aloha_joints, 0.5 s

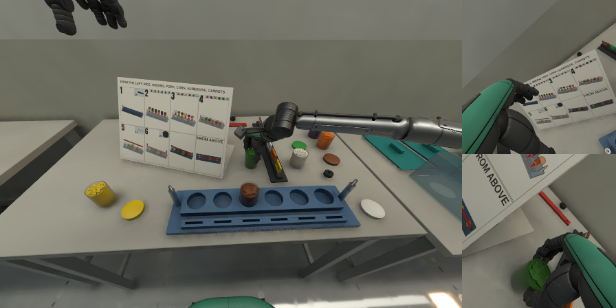R joints 104 45 -104 107 60 -56 58, 557 -99 57, 0 0 -100, 96 26 0, 47, tips 15 14 125, 24 76 126, 7 76 126, -10 40 66, -21 39 60. L joints 118 44 -54 102 82 -115 52, 443 174 426, 0 0 -100, -100 0 0, 96, tips 15 12 123, 21 -106 124, 4 -106 125, -13 -107 122, -28 -104 102. Torso joints 229. Base. Head -2 34. Camera 150 -3 435, 73 -3 -68, -4 -100 1
[2.059, 0.771, -0.944, 1.787, 1.434, -2.013, 0.916, 1.00, 0.015, 0.012, 0.123, 0.021, -0.106, 0.124, 0.004, -0.106, 0.125, -0.013, -0.107, 0.122, -0.028, -0.104, 0.102, 1.812, 0.790, -1.810, 1.860, 1.048, -0.976, 1.007, 0.49, 0.015, 0.014, 0.125, 0.024, 0.076, 0.126, 0.007, 0.076, 0.126, -0.010, 0.040, 0.066, -0.021, 0.039, 0.060, 0.229, 0.000, 0.000, 0.000, -0.040, 0.602]

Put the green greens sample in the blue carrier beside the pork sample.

[2.059, 0.773, -0.943, 1.789, 1.436, -2.014, 0.917, 1.00, 0.015, 0.012, 0.123, 0.021, -0.106, 0.124, 0.004, -0.106, 0.125, -0.013, -0.107, 0.122, -0.028, -0.104, 0.102, 1.843, 0.797, -1.784, 1.881, 1.088, -1.016, 0.992, 0.32, 0.016, 0.032, 0.121, 0.022, 0.067, 0.124, 0.006, 0.068, 0.123, -0.010, 0.040, 0.061, -0.020, 0.040, 0.056, 0.229, 0.000, 0.000, 0.000, -0.038, 0.600]
